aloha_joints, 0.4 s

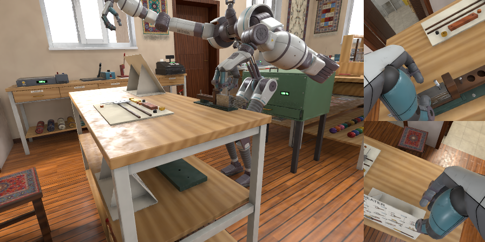R joints 132 35 -70 41 -91 110 -169, 853 -383 1299, -51 19 -84, 86 11 -50, 30, tips 21 33 153, 30 83 154, 6 83 154. L joints 14 54 27 117 57 -75 18, 576 553 899, 2 -11 -99, -99 -14 0, 17, tips 24 -32 134, 25 -84 136, 9 -54 93. Torso joints 429. Camera 1108 1272 1034, -39 -88 -29, -91 42 -4
[0.244, 0.948, 0.470, 2.039, 0.986, -1.314, 0.311, 0.15, 0.024, -0.032, 0.134, 0.025, -0.084, 0.136, 0.009, -0.054, 0.093, 2.310, 0.610, -1.226, 0.719, -1.591, 1.912, -2.946, 0.25, 0.021, 0.033, 0.153, 0.030, 0.083, 0.154, 0.006, 0.083, 0.154, 0.429]

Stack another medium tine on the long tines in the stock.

[0.265, 0.984, 0.496, 2.054, 1.028, -1.361, 0.334, 0.15, 0.024, -0.031, 0.134, 0.025, -0.084, 0.136, 0.009, -0.055, 0.094, 2.310, 0.610, -1.226, 0.718, -1.591, 1.912, -2.946, 0.25, 0.021, 0.033, 0.153, 0.030, 0.083, 0.154, 0.006, 0.083, 0.154, 0.429]
